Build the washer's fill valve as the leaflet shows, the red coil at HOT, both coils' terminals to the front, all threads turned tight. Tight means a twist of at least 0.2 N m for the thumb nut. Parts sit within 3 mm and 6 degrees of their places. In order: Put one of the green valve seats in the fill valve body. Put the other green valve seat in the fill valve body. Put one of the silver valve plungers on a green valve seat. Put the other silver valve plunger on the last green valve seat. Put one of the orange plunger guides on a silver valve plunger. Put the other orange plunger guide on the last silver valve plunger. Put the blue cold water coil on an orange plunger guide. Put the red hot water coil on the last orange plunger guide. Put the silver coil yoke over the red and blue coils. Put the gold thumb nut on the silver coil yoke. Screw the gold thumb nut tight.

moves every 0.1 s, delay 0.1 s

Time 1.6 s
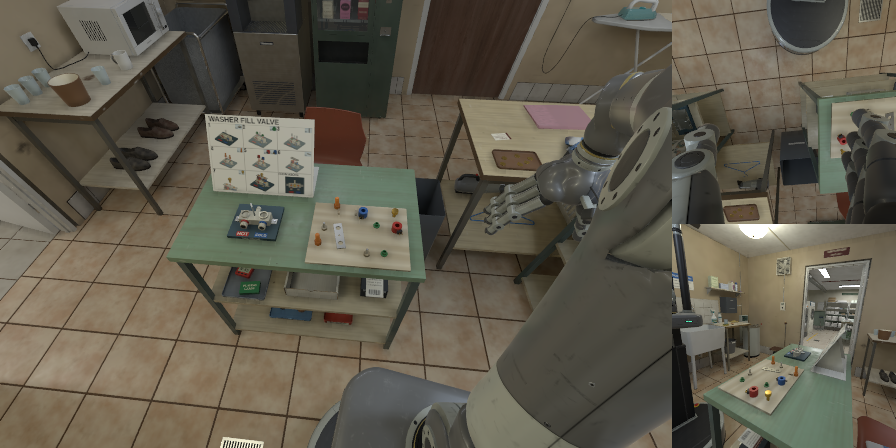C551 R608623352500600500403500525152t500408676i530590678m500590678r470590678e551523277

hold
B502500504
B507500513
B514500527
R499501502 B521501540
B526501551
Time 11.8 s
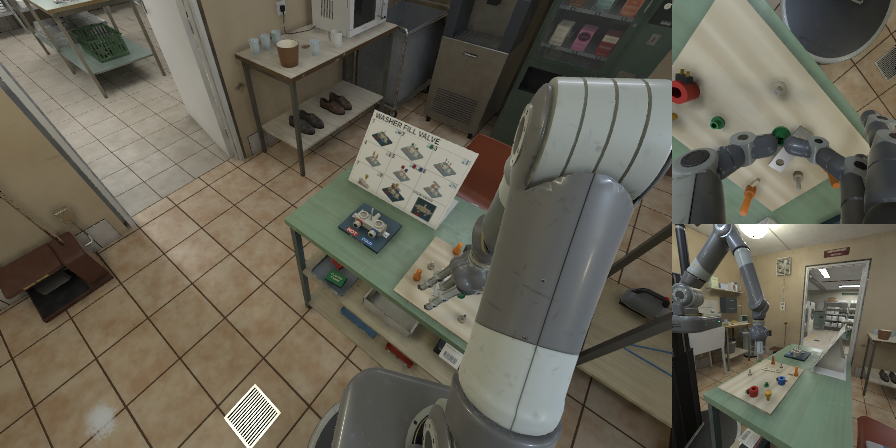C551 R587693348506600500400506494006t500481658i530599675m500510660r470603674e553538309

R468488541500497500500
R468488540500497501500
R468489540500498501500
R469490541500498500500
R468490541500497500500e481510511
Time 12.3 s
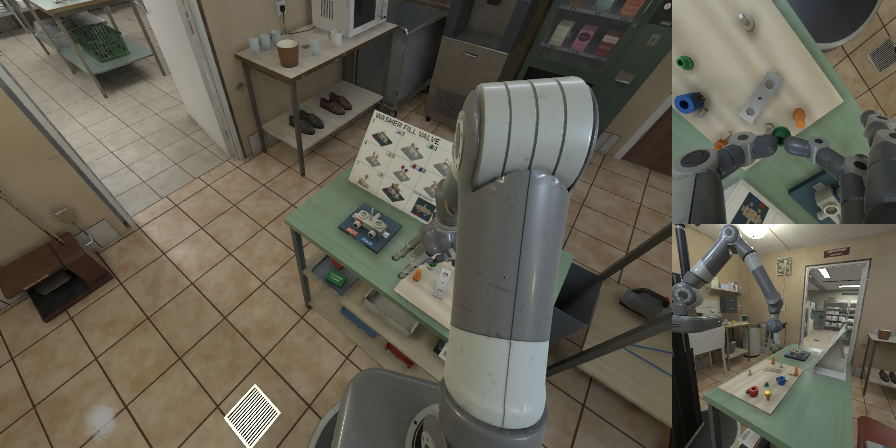C551 R570686370506600500401506489006t500481658i530599675m500510660r470603674e541541312

R468490540500497501500e482512511
R468490540500497501500
R469491541501497500500
R468493541501497500500
R467494541500497500500
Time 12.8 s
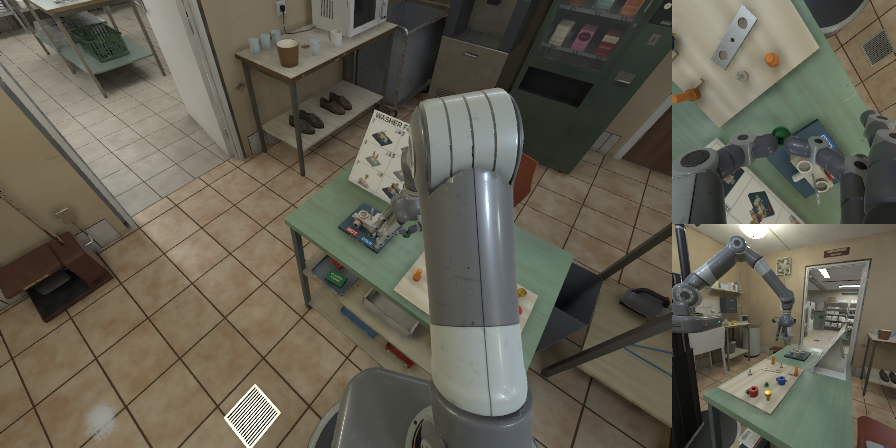C551 R552680393505600500402505484006t500481658i530599675m500510660r470603674e532547319

R467496541500497500500
R468498542501497501500
R469502541501497501500e487530521
R469507540
R472517534501498500500
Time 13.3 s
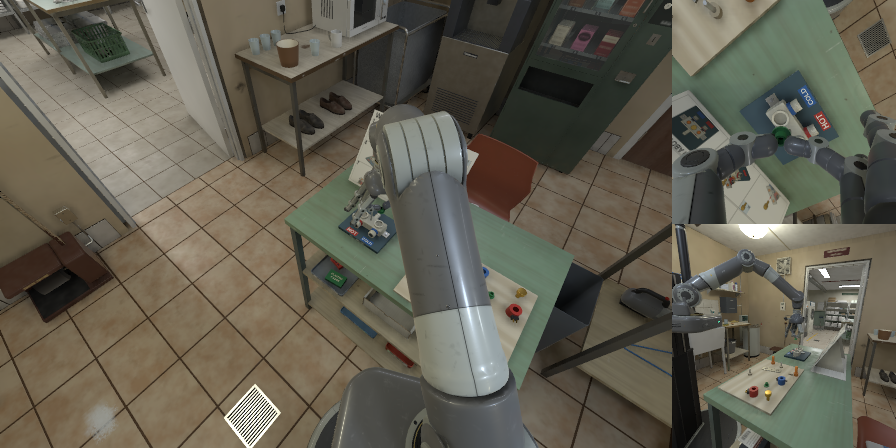C551 R534679416505600500402505478006t500481658i530599675m500510660r470603674e525561330

R479525527501497500500
R488528517
R495526508
R499520503
R500513501
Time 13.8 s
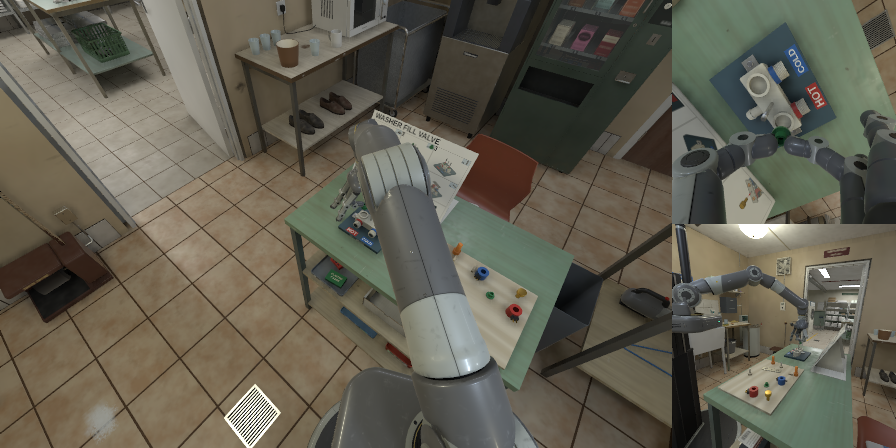C551 R524691428505600500403505475006t500481658i530599675m500510660r470603674e522579339

R501507500
hold
hold
hold
hold
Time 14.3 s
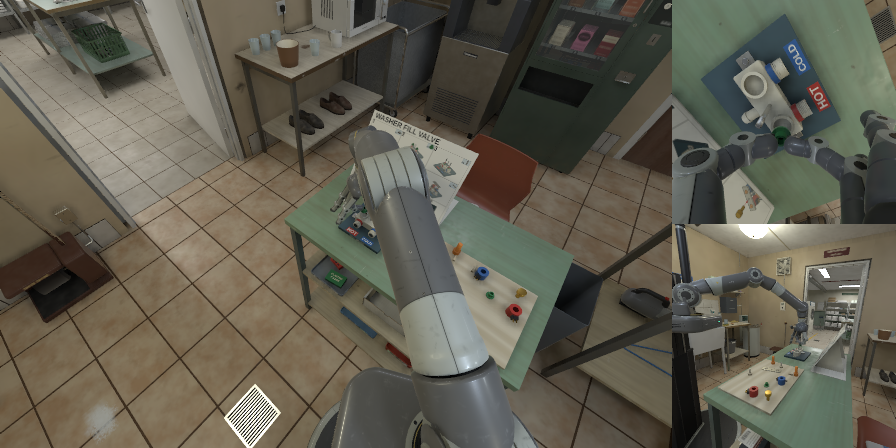C551 R524695428505600501403505475006t500481658i530599675m500510660r470603674e522581340

R500503499
R500506498
R500507498
R500507499500500501500
R500506499
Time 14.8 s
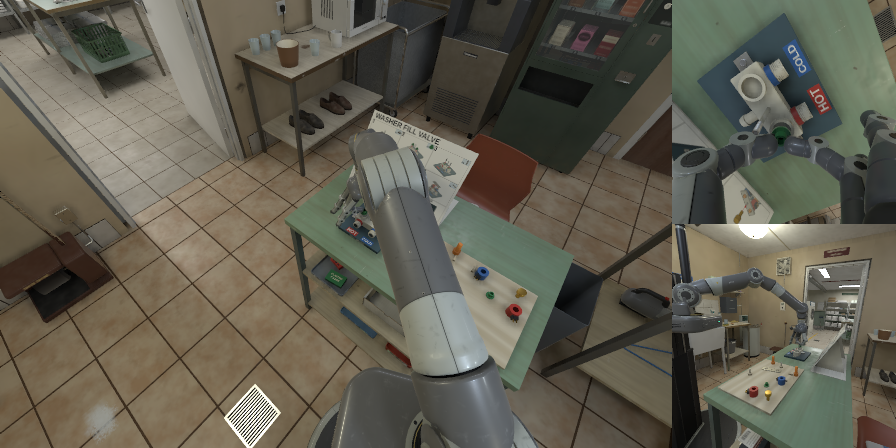C551 R524698428505600501403505475006t500481658i530599675m500510660r470603674e522582340

R501505500
R500505500
R500505500
R500505500
R500504500
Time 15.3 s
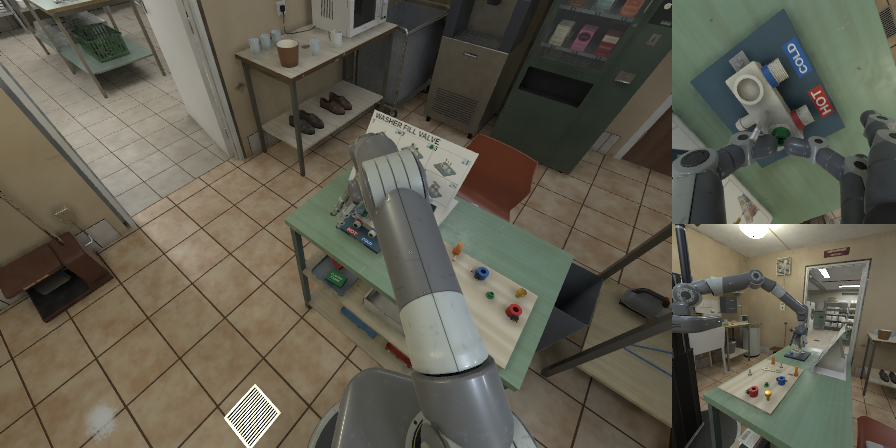C551 R524701428504600501403504475006t500481658i530599675m500510660r470603674e523583341

hold
R500501500
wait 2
R500500500t500503499i500499500m500496498r500503498
Rt500500499i500499500m500499500r500501500
Rt500498500i500501500m500502500
R500498500t500497500i500501500m500503500
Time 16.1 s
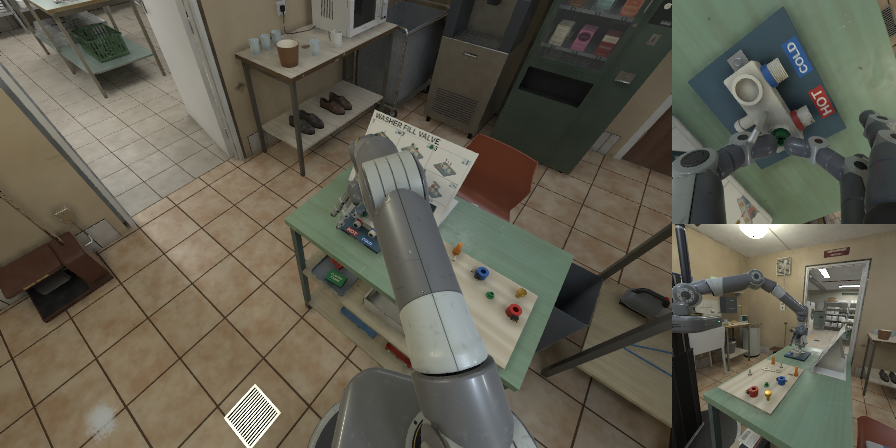C551 R524701428504600501403504475006t500481658i530598675m500510660r470602674e523584341

R500494500t500495500m500505500
R501487499t500490500i500511493m500513500r500510494
R502476498500501500500t500489501i500515491m500515500r500513491
R505466496500504500500t500493500i500516490r500516488
R513460490499510500500t500497500i500514490m500507500e499473487
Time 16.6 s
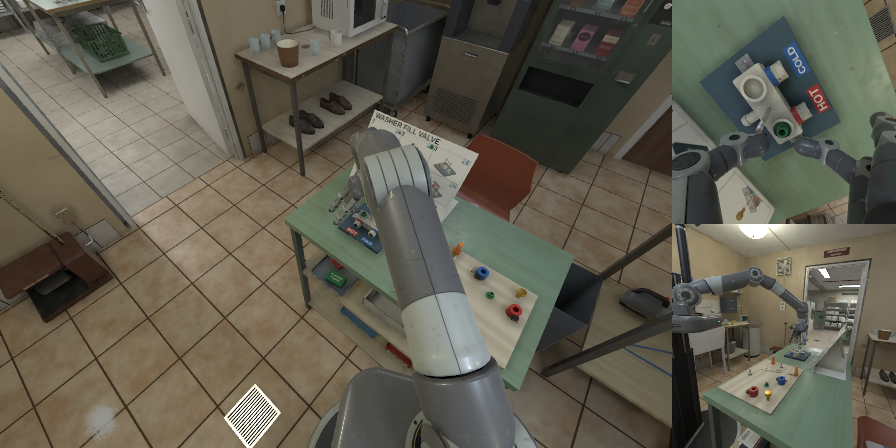C551 R524693427504600501403504477030t500471659i530610668m500524660r470612667e523580339

R522460484499516500500r500509492
R529470478500521499500i500506495r500506495
R535481474499525499500i500505495
R537491472499527500500r500502498
R537497473499527500500i500504497
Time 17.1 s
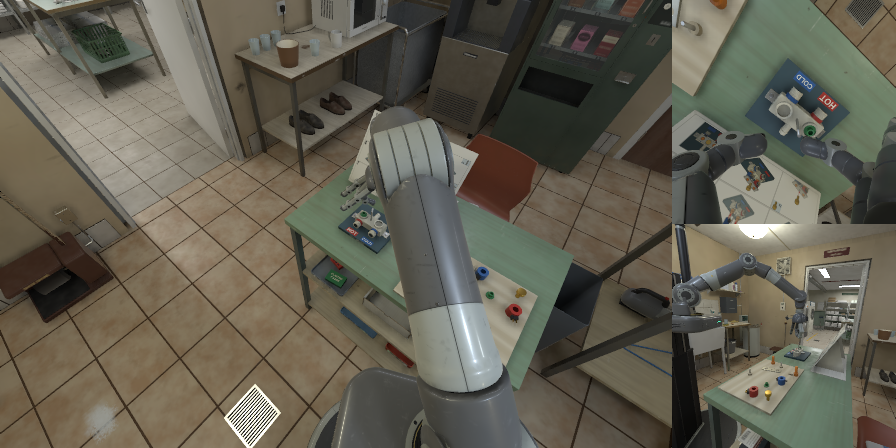C551 R539677416504600500401504514036t500469658i530621660m500528660r470624657e524563331

R537501472499527500500
R537503472499527499500e503490493
R537506472499527499500i500502498e502493495
R536507473500527500500e504494496
R537508473500527500500
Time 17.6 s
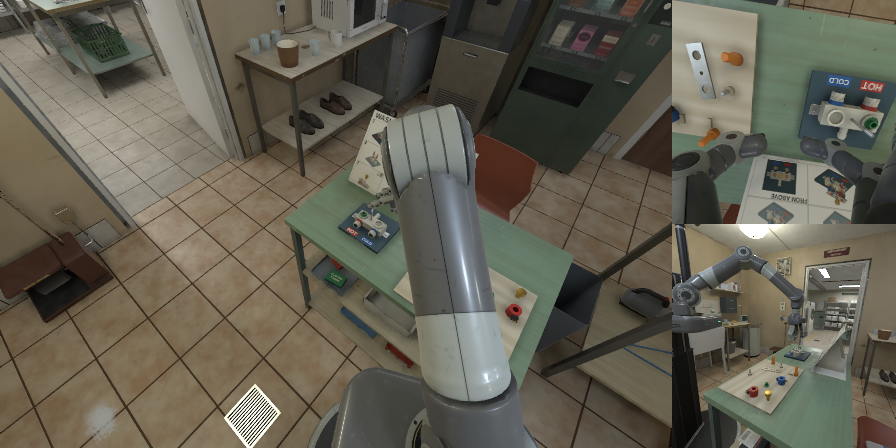C551 R559679401503600497421504562036t500469658i530625657m500528660r470624657e528556326

R537509472499526499500
R536510472499526499500
R535511473499526500500
R537511473500526500500
R537512472500527500500e509504504
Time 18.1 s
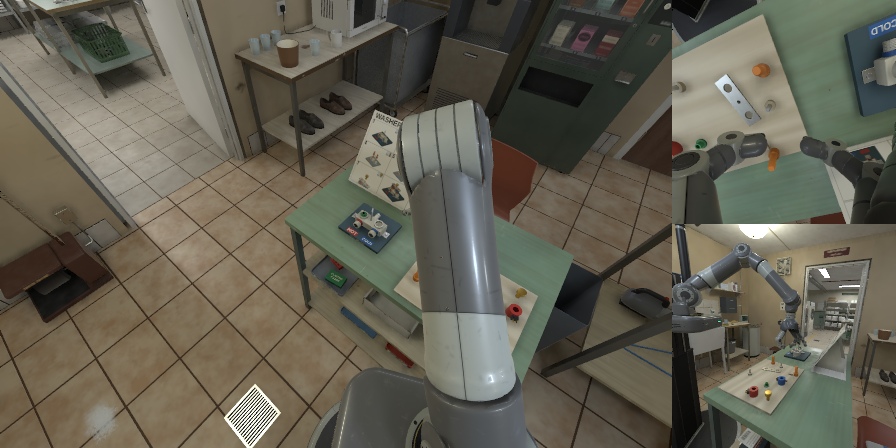C551 R579685386502600495462505592036t500469658i530625657m500528660r470624657e532554326

R537512472499527500500
R535513472499526500500
R537514472500526499500
R537514472500527499500
R536515472500527500500
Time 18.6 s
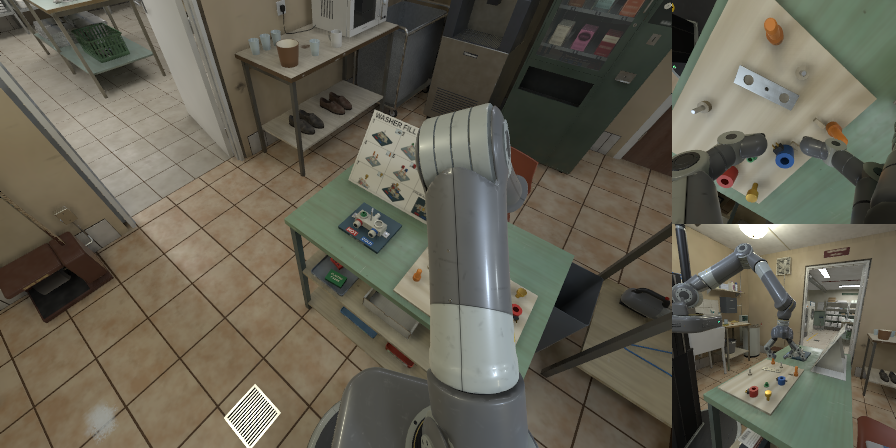C551 R599692370499600495513506599036t500469658i530625657m500528660r470624657e540557329

R536516473500526500500e519514511
R534517474500524500500
R530517477500522500500
R524517481500518500500
R518517486500513499500
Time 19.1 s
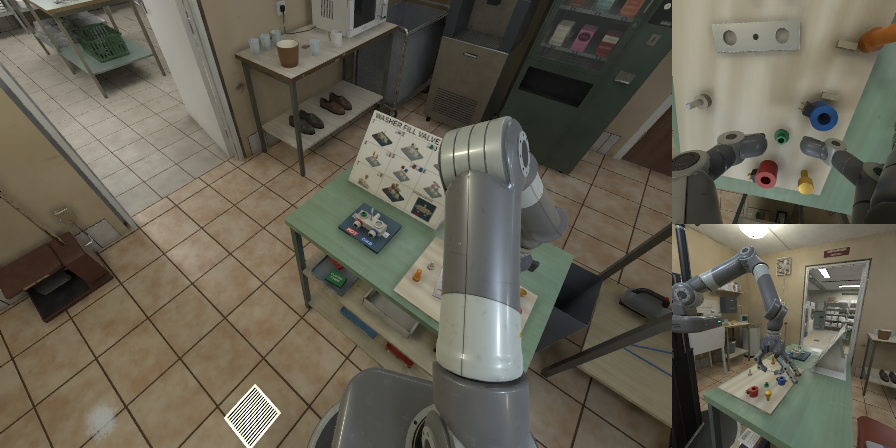C551 R617701357496600495556506582036t500469658i530625657m500528660r470624657e551565334

R509515493500507499500
R503511498
R500505500
hold
hold
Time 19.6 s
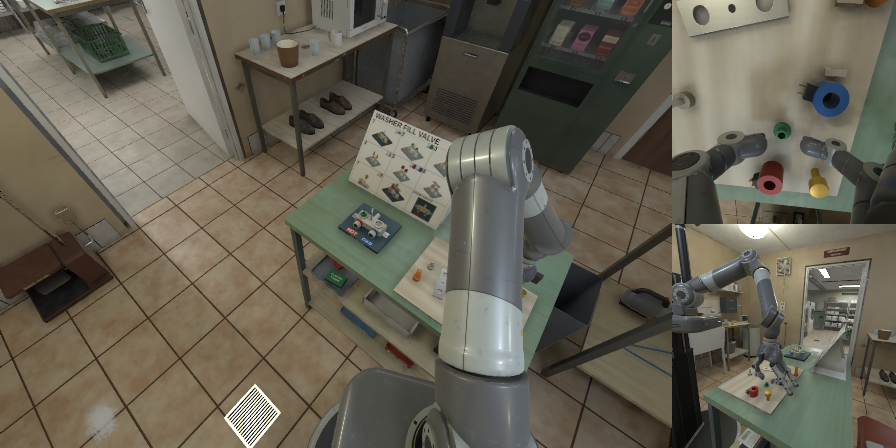C551 R621707354496600495564506577036t500469658i530625657m500528660r470624657e555570336

hold
R500502500t500505500m500496500
R500505499m500495500
R501506499m500495500
R501506499t500504500m500495500
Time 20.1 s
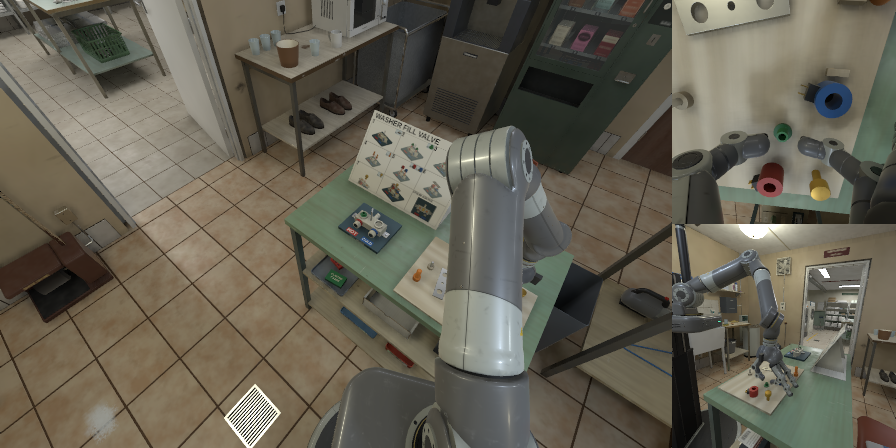C551 R621708353496600495564506577029t500473658i530625657m500525660r470624657e556570337

R500505500m500495500
R499504500t500503499m500495500
Rt500504499m500495500
Rt500504499m500495500
Rt500504500m500495500
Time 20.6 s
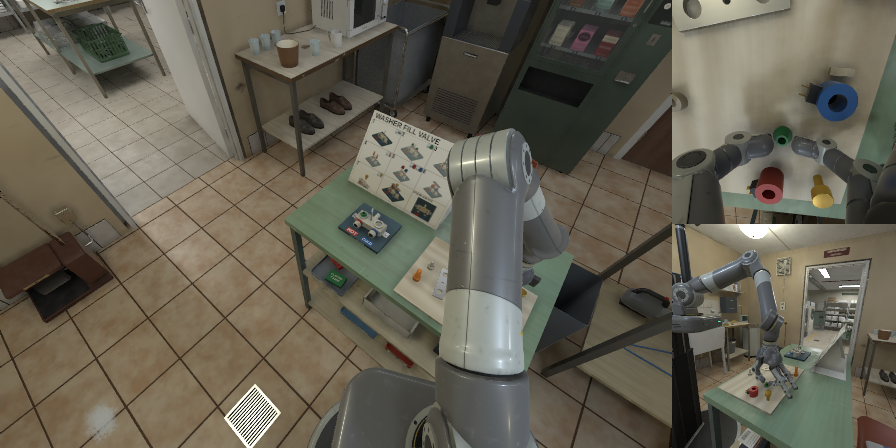C551 R621711353496600495564506577018t500477658i530625657m500518660r470624657e557571337

Rt500504500m500495500
Rt500504500m500495500
Rt500504500m500495500
Rt500505500m500495500
Rt500500499m500498499
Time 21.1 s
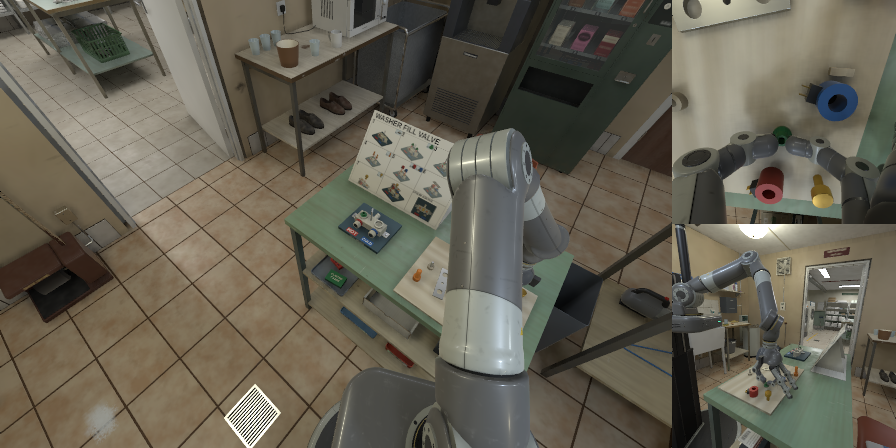C551 R621710353496600495564506577007t500482659i530625657m500512661r470624657e557571337

Rt500502498i500497503m500496497r500498502
R500500500t500504496i500493506m500493495r500495505
R500497500m500493495r500493506
R500493500t500506497i500492506m500492496r500492506
R500488500i500492506r500492506
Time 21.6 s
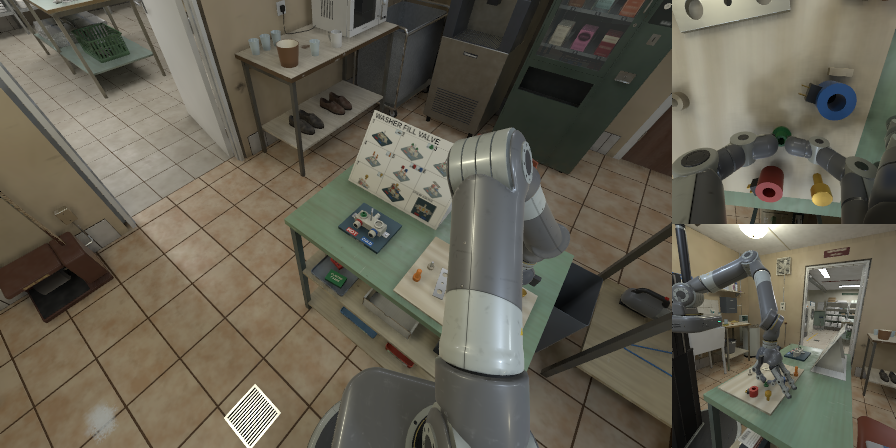C551 R621710353496600495564506577006t500481658i530619662m500511660r470619662e556571337

R500486500i500492506r500492506e494494497
R500489500i500492505r500492505
R500493500i500492505r500492505
Ri500492505r500492505
Ri500492505r500492505
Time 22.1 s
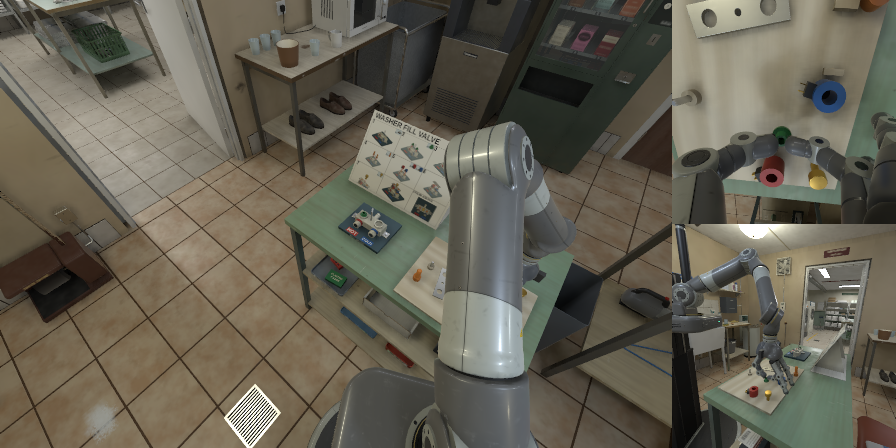C551 R621704353496600496564506577006t500482658i530607670m500511660r470607670e554568335

R500500500i500492504r500492505
hold
R500499500
R499494500i500496502
R496489501
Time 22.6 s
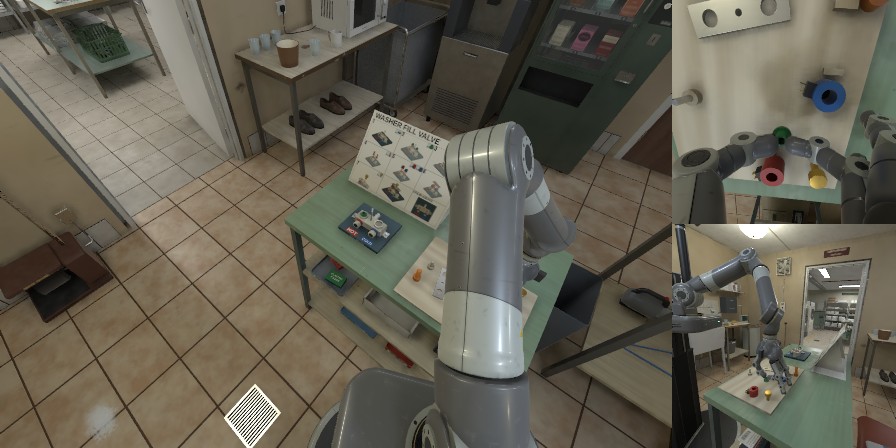C551 R621704353496600495564506577006t500482658i530598675m500511660r470598675e554568335

R488484503
R478482507
R466483512
R458486516e466490493
R456489519e464494494
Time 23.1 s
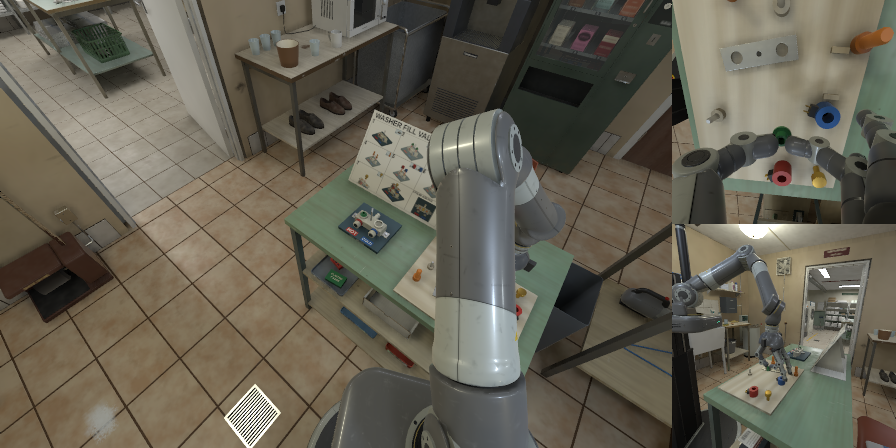C551 R609695358497600496564505577006t500482658i530595677m500511660r470598675e545561332

R455492523e467497494
R457494524e470499495
R457496526e471501496
R457497527500501500500e473504497
R458497528e474506497
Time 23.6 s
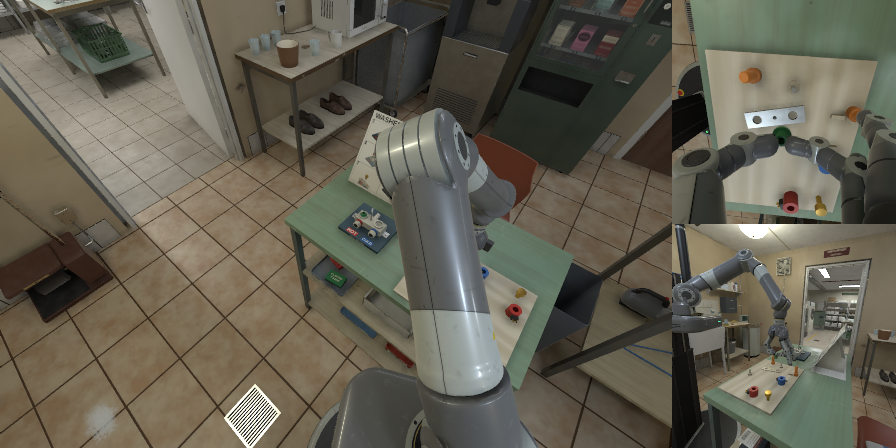C551 R585691371497600496564505577006t500482658i530595677m500511660r470598675e527559328

R460497530e477507498
R461498531e479509499
R461499532501500501500e481512501
R462500534
R464500535
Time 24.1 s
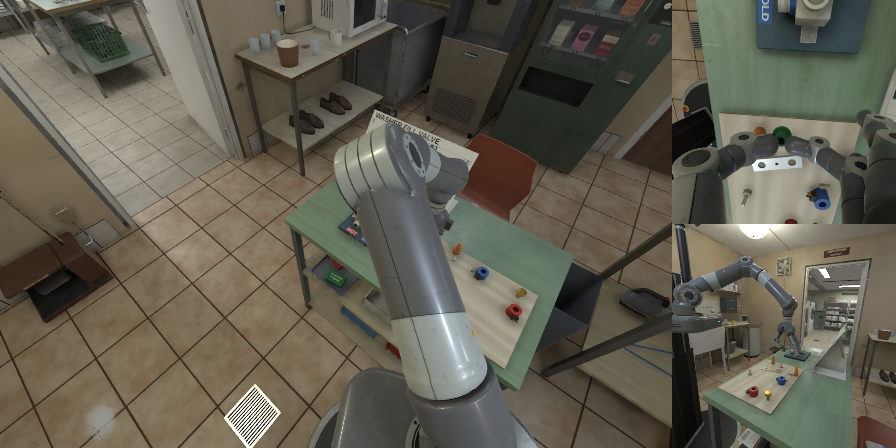C551 R563690388497600496564505576006t500482658i530595677m500511660r470598675e514564328

R465500536
R467501537
R469503538
R473505536501501500500
R478507532e496525510
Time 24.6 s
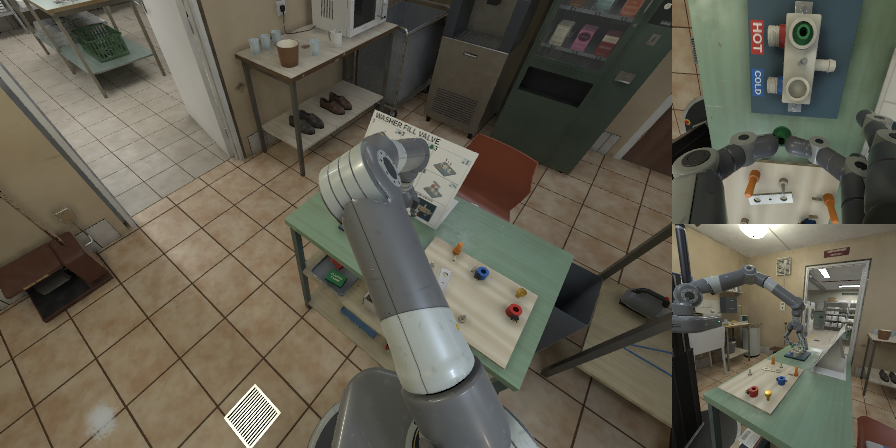C551 R544691408497600496565505576006t500482658i530595677m500511660r470598675e509574332

R485510524
R491513517
R497512509
R499510502
R500505500
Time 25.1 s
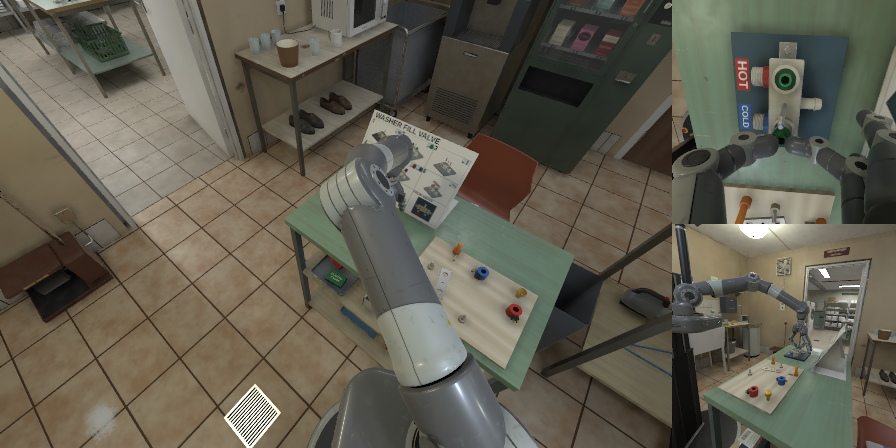C551 R538696418497600496565505576006t500482658i530595677m500511660r470598675e508585336

hold
hold
hold
R501501499501500499500
R501502499
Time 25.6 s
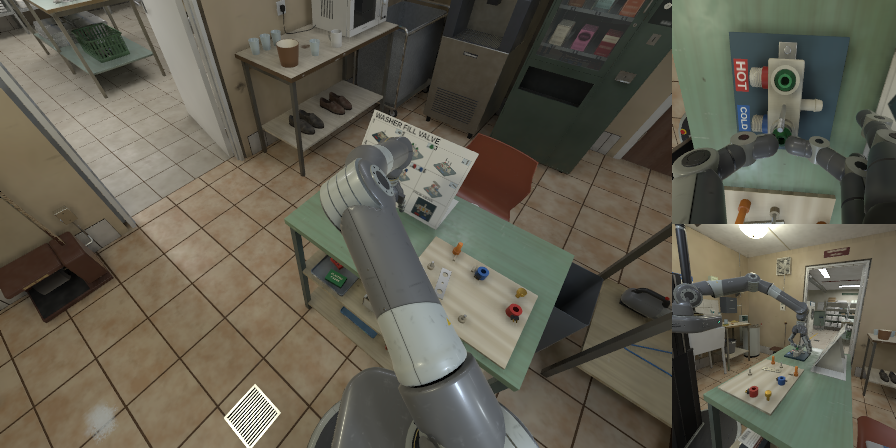C551 R538697418497600497565505576006t500482658i530595677m500511660r470598675e508586337

R500503500
R500505500
R501506500
R500505500501500500500
R500504500
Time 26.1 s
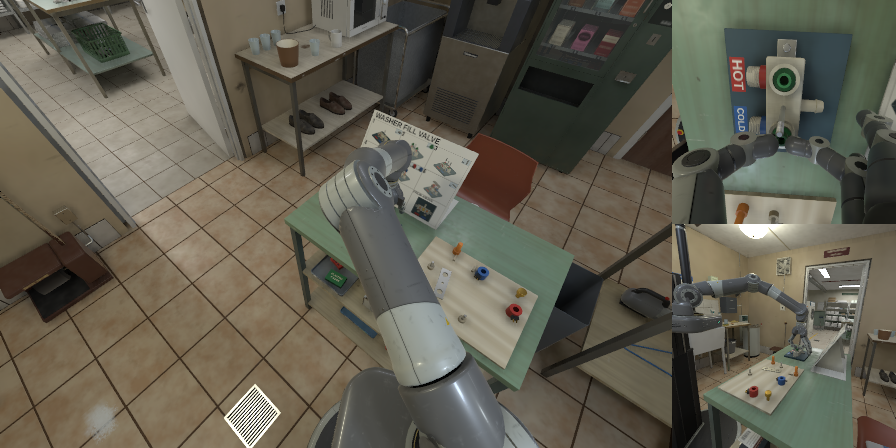C551 R538700418498600497565504576006t500482658i530595677m500511660r470598675e508587337

R500504500
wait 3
R500500499t500503499m500496498
Rt500499500m500499500
R500499500t500498500m500502500
R500498500t500497500m500503500
